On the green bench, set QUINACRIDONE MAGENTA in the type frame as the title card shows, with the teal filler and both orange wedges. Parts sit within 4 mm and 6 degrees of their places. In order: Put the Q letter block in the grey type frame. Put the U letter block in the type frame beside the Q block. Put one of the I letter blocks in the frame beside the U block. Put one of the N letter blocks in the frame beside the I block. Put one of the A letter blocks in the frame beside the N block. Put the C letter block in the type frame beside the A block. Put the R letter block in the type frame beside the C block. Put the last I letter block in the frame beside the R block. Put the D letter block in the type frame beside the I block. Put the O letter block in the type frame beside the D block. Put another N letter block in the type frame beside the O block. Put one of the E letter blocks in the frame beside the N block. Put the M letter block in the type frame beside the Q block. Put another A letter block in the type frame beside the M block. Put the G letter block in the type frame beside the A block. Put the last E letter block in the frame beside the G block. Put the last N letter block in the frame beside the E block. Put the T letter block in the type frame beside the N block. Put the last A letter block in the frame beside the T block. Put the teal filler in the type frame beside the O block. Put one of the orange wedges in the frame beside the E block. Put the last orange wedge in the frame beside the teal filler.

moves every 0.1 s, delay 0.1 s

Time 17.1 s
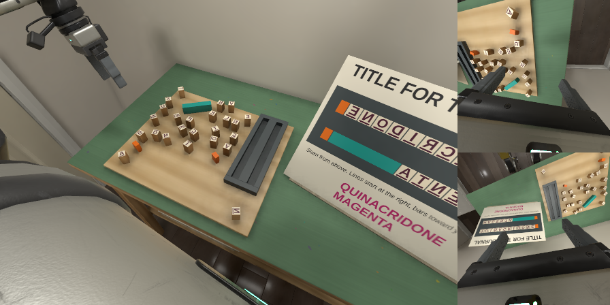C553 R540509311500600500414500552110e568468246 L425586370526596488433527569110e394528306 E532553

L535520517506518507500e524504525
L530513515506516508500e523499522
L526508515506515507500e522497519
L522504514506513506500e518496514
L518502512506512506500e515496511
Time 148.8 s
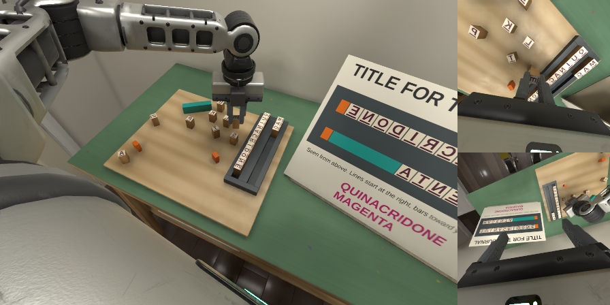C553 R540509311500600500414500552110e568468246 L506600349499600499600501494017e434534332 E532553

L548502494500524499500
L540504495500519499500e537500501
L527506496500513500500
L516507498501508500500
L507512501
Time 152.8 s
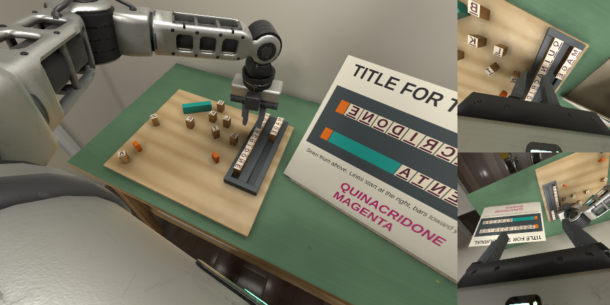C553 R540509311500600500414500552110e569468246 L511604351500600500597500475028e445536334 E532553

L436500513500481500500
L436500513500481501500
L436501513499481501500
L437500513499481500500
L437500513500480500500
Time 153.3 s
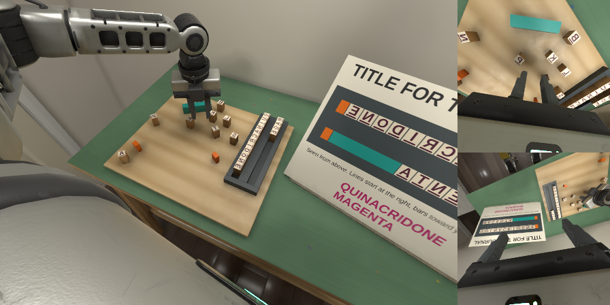C553 R540509311500600500414500552110e568468246 L476604359500600500599500511028e417533325 E532553

L438501513500481501500
L444502512500483501500
L454504510500486500500
L468506507500491500500
L481506504500495501500
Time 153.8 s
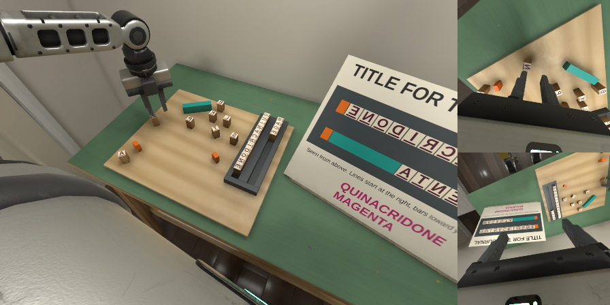C553 R540509311500600500414500552110e569468246 L446605365500600500591500542028e401530314 E532553

L491504502500497501500
L497503501
hold
L500500500
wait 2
L500504500
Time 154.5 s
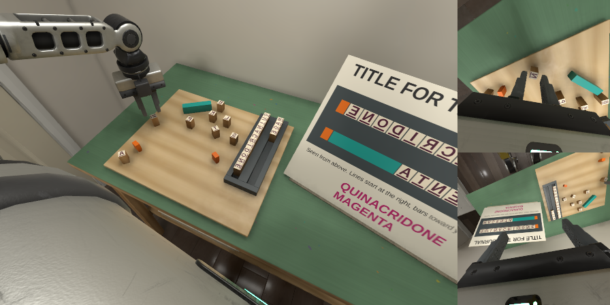C553 R540509311500600500414500552110e568468246 L442607365499600500589501545028e399530312 E532553

L500509500
L500512500
L500512500
L500510499
L500507500
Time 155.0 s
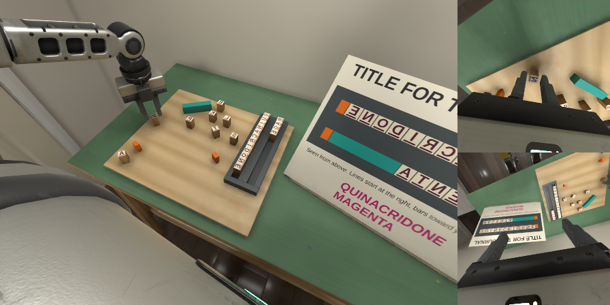C553 R540509311500600500414500552110e568468246 L442611365499600500589501545028e400531313 E532553

L500504500
hold
hold
L500500500500500500482
hold
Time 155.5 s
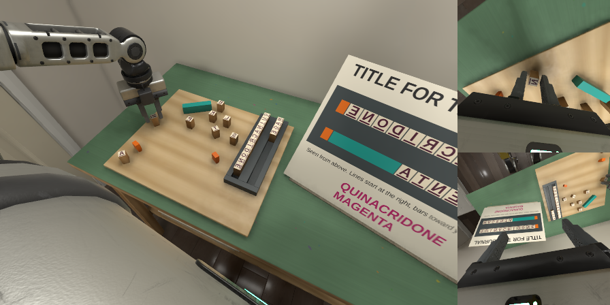C553 R540509311500600500414500552110e568468246 L443613365499600500589501545028e400532313 E532553

hold
hold
L500500500500500500493
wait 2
L500493500
L500485500
L500477500
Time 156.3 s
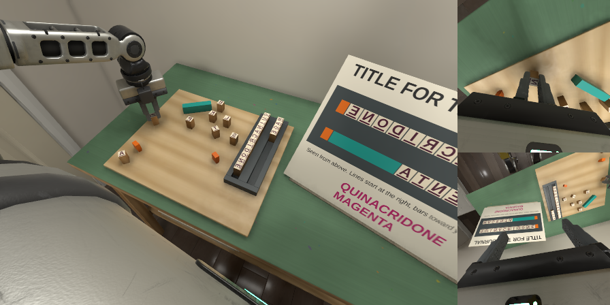C553 R540509311500600500414500552110e568468246 L442611365499600500589501545017e400532313 E532553

L502473500500498500500
L509477497500493500500
L520484494500485500500
L535492490500474500500e510498511
L548497487500464500500e519500518
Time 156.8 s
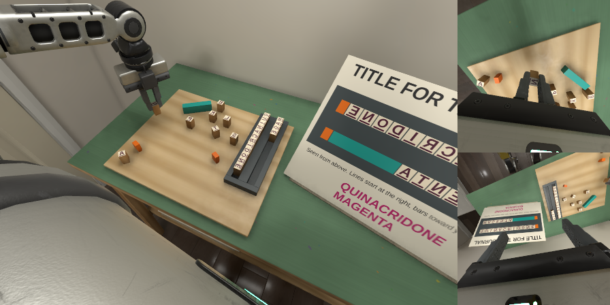C553 R540509311500600500414500552110e569468246 L449600363500600500580500560017e399530312 E532553

L555500485500458500500
L558501483499456499500
L560500483500454499500
L562500483500453500500
L562500482500452500500
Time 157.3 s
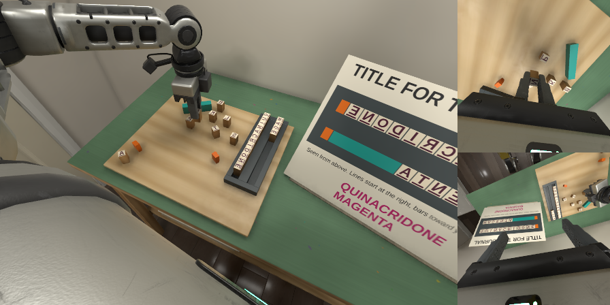C553 R540509311500600500414500552110e568468246 L480600355500600500512500599017e414532324 E532553

L562500482500452499500e548506519
L562500483500452499500e551504516
L561500483500452500500
L555502484500457500500
L546504487500464499500
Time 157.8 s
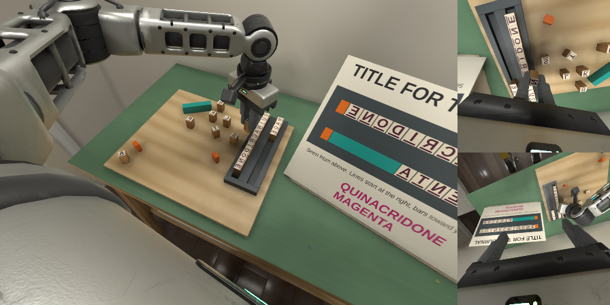C553 R540509311500600500414500552110e568468246 L514600345499600500430500571017e441536333 E532553

L532505491500475499500
L519506495500485499500
L509512499500492500500
L503517502
L501513502
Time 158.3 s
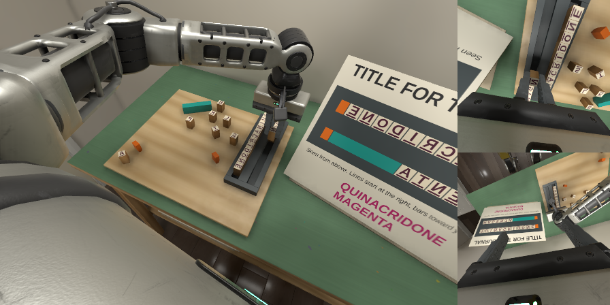C553 R540509311500600500414500552110e568468246 L527605342500600500410500543017e456540334 E532553

L501506502
hold
L500501501
hold
hold
hold
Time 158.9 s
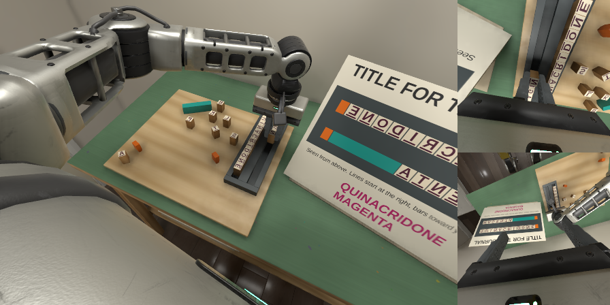C553 R540509311500600500414500552110e568468246 L527608343500600500410500543017e457542333 E532553

L500501500
L500502500
L500504500
L500504500
L500505500
L500505500
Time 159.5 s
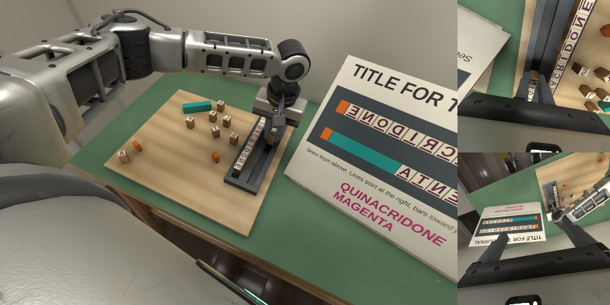C553 R540509311500600500414500552110e568468246 L527609343500600500410500543017e457543333 E532553

L500506501
L500506501e501499500
L501505500
hold
L500500500
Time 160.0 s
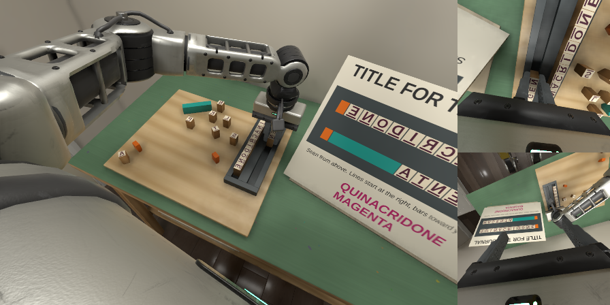C553 R540509311500600500414500552110e568468246 L527612343500600500410500543017e458543333 E532553

hold
hold
L500500500500500500511
hold
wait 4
L500491500
